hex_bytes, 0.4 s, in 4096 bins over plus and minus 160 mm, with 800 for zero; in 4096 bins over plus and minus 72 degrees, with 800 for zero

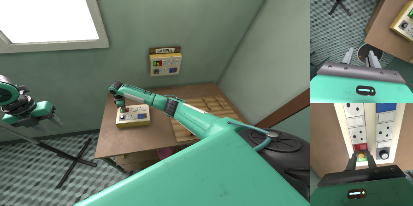R -236 628 493, 0 100 0, 16 0 -99, 32. L -433 395 211, 0 100 0, 92 1 40, 48. Base. Head -24 49. Camera 712, 0 75 66, 100 0 0

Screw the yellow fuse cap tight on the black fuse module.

7FF7FE743800800800B5C8008008008008008008F5800800800800800
